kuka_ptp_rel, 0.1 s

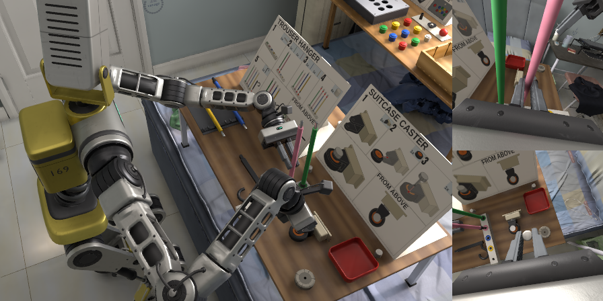R joints 33 80 -11 110 -103 88 26, 444 -433 525, 47 -3 -88, -7 -100 0, 19. L joints 60 -10 -46 45 96 -58 112, 533 -215 451, -2 -95 -32, -100 2 0, 13. Torso joints 337. Base. Camera 30 -881 1455, 26 60 -76, 91 -40 0

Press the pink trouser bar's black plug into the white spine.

R: GRIP(0.3)
L: GRIP(0.0)
